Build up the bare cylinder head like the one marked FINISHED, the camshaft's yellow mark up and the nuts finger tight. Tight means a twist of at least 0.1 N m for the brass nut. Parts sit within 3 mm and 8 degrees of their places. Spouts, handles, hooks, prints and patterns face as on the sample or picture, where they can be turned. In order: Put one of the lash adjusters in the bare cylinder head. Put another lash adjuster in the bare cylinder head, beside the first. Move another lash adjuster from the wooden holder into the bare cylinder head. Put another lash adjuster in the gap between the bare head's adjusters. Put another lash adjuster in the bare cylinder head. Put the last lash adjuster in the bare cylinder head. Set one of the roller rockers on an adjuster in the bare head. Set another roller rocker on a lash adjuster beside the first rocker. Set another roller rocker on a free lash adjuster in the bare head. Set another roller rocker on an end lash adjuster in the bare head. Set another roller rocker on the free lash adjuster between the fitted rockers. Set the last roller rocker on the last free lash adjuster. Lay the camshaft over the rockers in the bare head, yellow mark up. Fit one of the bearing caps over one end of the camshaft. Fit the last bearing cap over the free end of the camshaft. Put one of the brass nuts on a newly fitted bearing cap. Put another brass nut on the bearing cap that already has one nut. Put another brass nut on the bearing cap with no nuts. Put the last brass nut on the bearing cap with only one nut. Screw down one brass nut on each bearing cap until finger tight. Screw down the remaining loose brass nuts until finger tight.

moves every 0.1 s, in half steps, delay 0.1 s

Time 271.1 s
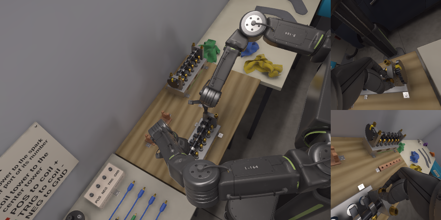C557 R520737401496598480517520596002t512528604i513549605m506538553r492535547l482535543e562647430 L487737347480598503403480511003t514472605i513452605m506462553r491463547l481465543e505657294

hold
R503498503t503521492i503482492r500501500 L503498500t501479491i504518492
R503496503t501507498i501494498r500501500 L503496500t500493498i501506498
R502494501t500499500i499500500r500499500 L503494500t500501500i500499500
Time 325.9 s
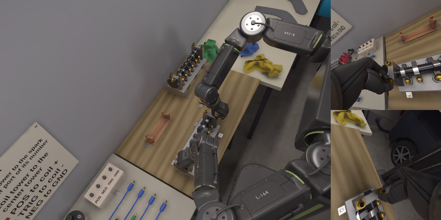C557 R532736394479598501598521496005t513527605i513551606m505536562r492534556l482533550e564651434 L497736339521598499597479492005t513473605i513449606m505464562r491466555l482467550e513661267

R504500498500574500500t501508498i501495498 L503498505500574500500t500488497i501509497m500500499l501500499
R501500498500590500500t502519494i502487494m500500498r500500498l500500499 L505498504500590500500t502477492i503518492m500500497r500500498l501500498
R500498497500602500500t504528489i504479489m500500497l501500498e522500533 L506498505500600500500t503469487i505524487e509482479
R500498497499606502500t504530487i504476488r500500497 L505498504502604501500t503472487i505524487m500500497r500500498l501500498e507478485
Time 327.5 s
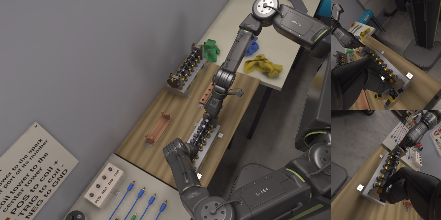C557 R531737394515598515432521430002t512529605i513549605m505537553r492534548l482535543e580648452 L498737340484598486430479432002t513471605i513451605m506462553r492465548l482466544e511657270

R501500506502608501500r499501499 L505498497497608500500e480506556
R502498504502608501500 L505500497497608500500e483498553
R503498505502610501500 L505498497497606500500e481480559
R503498505500610500500e475524477 L504498495499606502500e483466566
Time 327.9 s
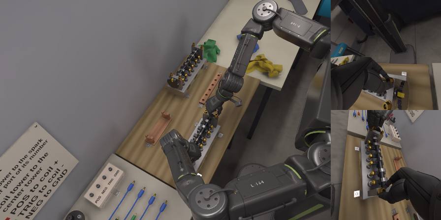C557 R531737394521598503403521484002t514529605i513549605m505538553r491535547l482535543e581655454 L498737340479598498403479486002t514471605i513452605m506462553r492464548l482465543e508658278

R505500504500608500500e465508467 L503498497499608502500e487460564
R505500504500608500500e450482454 L501498496499602502500e489460561
R505498504501608498500e442454438 L501498496497572500500
R505498504501608498500e440436428 L501498498497538500500
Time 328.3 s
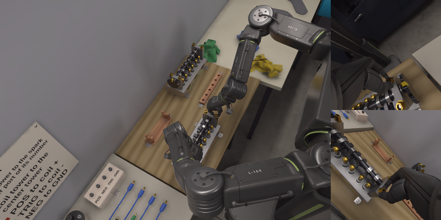C557 R531737394518598489413521545002t514529605i513549605m505538553r491535547l482535543e576657450 L498737340482598511413479545002t514472605i513452605m506462553r492464548l482465543e506652288

R506498502501608498500e445440425
R506498502503602500500e456458434
R506498502503574500500 L503498500499502502500
hold
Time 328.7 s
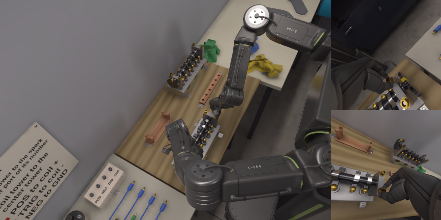C557 R531737395508598480456521587002t513529605i513549605m505538553r491535547l482535543e567648438 L498737340484598513422479559002t514471605i513452605m506462553r492464548l482465543e505650291

hold
hold
hold
Rt503521492i504482492r500501500 Lt501479491i504519491
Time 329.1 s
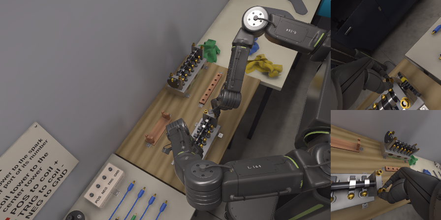C557 R531737395505598480472520594002t514529605i513549605m505538553r491535547l482535543e566647436 L498737340484598513422479560002t513471605i513452605m506462553r492464548l482465543e505650291

R502496501t501508498i501494498 L503496500t500493498i501507498
R502494501t500499500i500501500r500499500 L503494500t500501500i500499500
R502494501500494500500t500499500i500501500r500499500 L503494500500494503500t500501500i500499500
R502494501500458500500t500499500i500502500e507484508 L503494503500456503500t501501500i500498500e503500490
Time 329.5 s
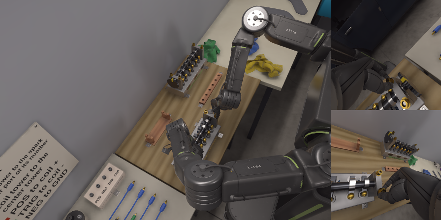C557 R531736395505598480472520594004t513527605i513550605m505538553r491536547l482535543e566647436 L498736339484598513422479560004t513473605i513450606m506462553r492464548l482465543e506650290

R500496500500416500500t500499500i500502500 L505496504500414500500t501502500i500498500
R500498497500384500500t500495499i500506500m500500501r500500501l500500501e523470526 L503498505500384500500t500506500i499495500m500500501r500501501l500500501e506506464
R500500497501372498500t500493499m500500502e535490546 L503498505501374498500i499493499m500500502r500501504l500501503
R501498496500370500500t499494499i499505500m500499506r500499505l500499503e543508558 L501498506500370500500i500495500m500501506r500501503e517516441
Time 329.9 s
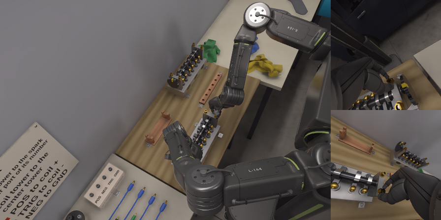C557 R531736395513598484438520576008t513525605i513552605m505538553r491535547l482535543e568643438 L498736340479598505405479525008t514476605i513447606m506462553r492464548l482465543e506650287

R501498496500370500500t499498500m500500505r500499504l501497504e548518562 L501498506500368500500m500501504l501501505
R503498497500370500500m500500503l501498505e547522556 L501498506500368500500m500501506r500502503e520522431
R503498497500368500500m500500502r500500502l500500503e542518547 L499498504503368500500m500500504
R504500495499368502500t500501500m500500502r500500502l500500502e537520540 L500498503503370500500m500500504r500501503e529512436
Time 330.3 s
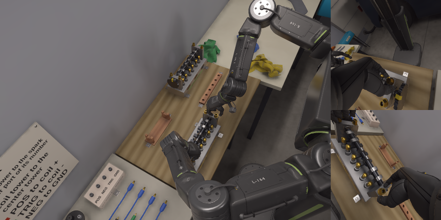C557 R531736394521598498403521511015t513520604i512558605m505537558r492534552l482532547e575645447 L498736340481598489416478451014t513479605i513442606m506464558r492466551l482467548e509652276

R504500495497370500500e524514525 L499498502503370500500t500499500l500500501e525508443
R504500495497372500500m500500502r500500502l500500501 L499498502503370500500e526508452
R503498497497374500500m500500502r500500502l500500501e503520505 L499498502502372501500r500499501
R503496497497374503500 L499498502503372500500
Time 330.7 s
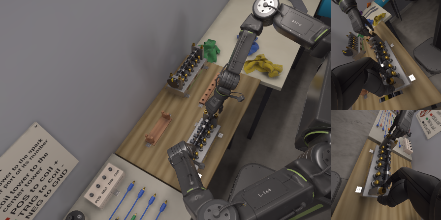C557 R531736394517597514423522440014t513520605i512558605m505537560r492534554l482533549e579647452 L497736340494598479474478406014t513479605i513442606m506464562r492467554l482467550e513654266

R505498497497370500500m500500502 L499498502503370500500
R508498499497368500500 L499496502503368500500r500500501
R510498498497368500500 L497496500502368501500
R508498499497368500500e470538470 L497498497502368501500
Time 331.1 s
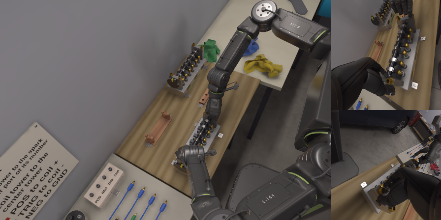C557 R531736394503598522486522404014t513520605i512558605m505537562r492534555l482533550e579655452 L497736340510598481547479414013t513479605i513442606m506464562r492466555l482467550e516655262

R508500499500368500500e458516456 L498498496502368501500e482518532
R507500501500368500500e452500448 L498498496500366503500
R506498502500368500500e447472439 L501498496499366502500e468498562
R506498505500368500500e449462436 L503500497499368502500e463478578
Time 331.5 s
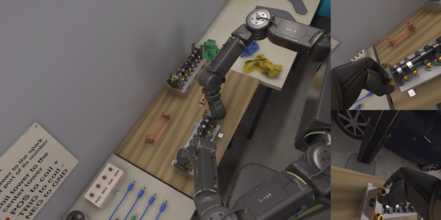C557 R531736394487598517558521421014t513520605i512558605m505537562r492534555l482533550e573659446 L497736340521598494594479472013t513479605i513442606m506464562r492466556l482467550e514658265

R505498507501374498500e455462438 L504498495499372502500
R503498505501408498500e470472455 L503496497499406502500e475456572
R503498503500450500500
hold
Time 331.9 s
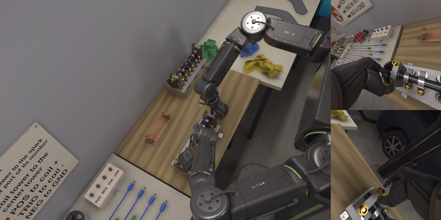C557 R532736394480598504596521479014t513520605i512558605m505537562r492534555l482533550e566653437 L497736340519598510589479541013t513479605i513442606m506464562r492466556l482467550e509656277

R504500501502496501500
hold
hold
R502502501t500505500i500495500 L504502498498500499500t500494500i500506500e498496509
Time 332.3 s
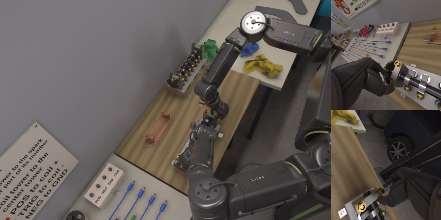C557 R532736394479598503597521487014t513520605i512558605m505537562r492534555l482533550e565652436 L497736340518598511585479548013t513479605i513442606m506464562r492466556l482467550e508652280

R502504501 L504506498e497492513
R502504501t500505500i501495500 Lt499494500i500506500
Rt500505500i501494500 Lt499494500i500506500
R503500500500508500500t500504500i501495500 L503498500500508500500t499499500i500506500
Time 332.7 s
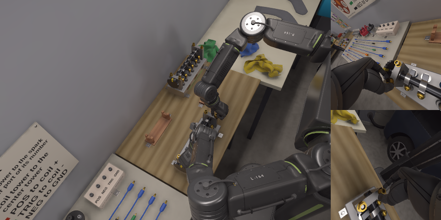C557 R531737394479598503597521487008t513525605i513553605m505537562r492534555l482533550e565653435 L497737339518598510585479548006t513474605i513447606m506464562r492466556l482467550e507651281

R503500500500520500500t500505500i500495500 L503498500500520500500t500494498i501505498
R503500500500540500500t500504499i500495499 L502500501500538500500t502484494i503514494m500500498r500500498l500500499
R501500498500556500500t501514495i502486495m500500498r500500498l501500499 L502500501500556500500t503475489i505522489m500500497l500500498
R503500497499578502500t503523490i504477489m500500497l501500498 L502500504500578500500t503472487i505524488r500500497
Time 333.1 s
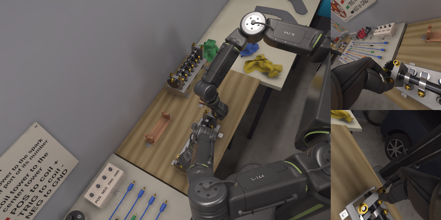C557 R531737394480598506595521477004t512527605i513550606m505537562r492534555l482533550e565653436 L497737339519598508589479539003t513473605i514451605m506464562r492466555l482467550e508651279

R501500496499596502500t504526488i505475487r500500497e522494530 L502498504500596500500m500500497l501500498e520514444
R500500497499606502500t505527488i505475487m500500497l501500498 L503498505500608500500m500500497r500500498l501500498e526534433
R498498499500610500500m500500497r500500498l501500498 L503500505500612500500r500500498e529536433
R498498499500612500500r500500498 L502500504500612500500t502474488i505524488m500500497r500500498l500500498
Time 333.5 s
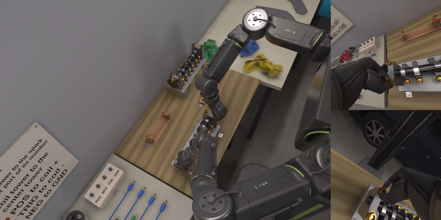C557 R531737394485598515571521433002t512528604i514548605m505537559r492534553l482533548e569653441 L497737340521598497597479490002t513471605i513451605m506463558r492466552l483467547e511653271

R497498500499612502500m500500497r500500498l500500498 L503500505500612500500e520508460
R497498500500612503500 L505500504501612498500m500500497r500500498l500500498
R497500503502612501500m500500498r500500498l500500498e524474522 L505500504501612498500e509504482
R497500503500610500500m500500498r500500498e524482522 L506500502501612498500
